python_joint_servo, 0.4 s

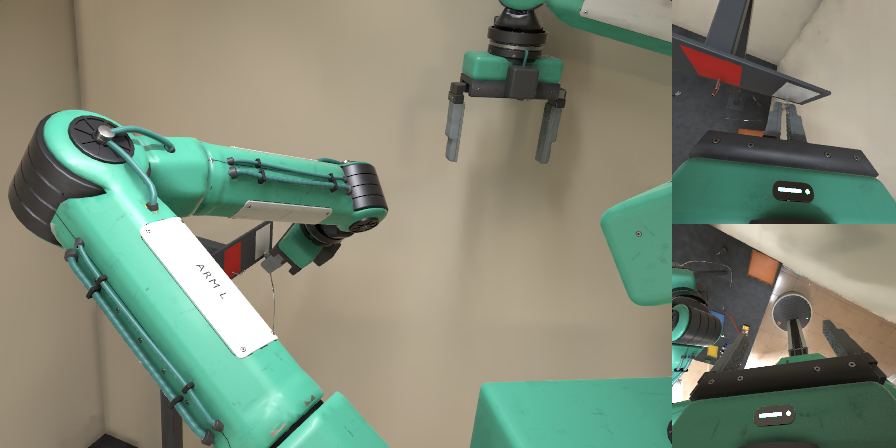R joints 144 8 -107 72 143 -100 61, 501 27 1654, 0 0 -100, 0 -100 0, 110. L joints -45 140 53 113 74 -83 130, 628 297 1439, 55 45 -70, 80 -53 29, 9. Torso joints 904. Camera -308 372 1898, 91 -16 -39, -15 -99 7
right.servo_j([2.510, 0.134, -1.864, 1.261, 2.487, -1.750, 1.070])
right.gripper.move(0.110)
left.servo_j([-0.781, 2.439, 0.918, 1.977, 1.292, -1.457, 2.272])
left.gripper.move(0.009)
torso.move(0.904)

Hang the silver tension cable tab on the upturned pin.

left.servo_j([-0.792, 2.382, 0.985, 1.895, 1.506, -1.407, 2.157])
left.gripper.move(0.000)
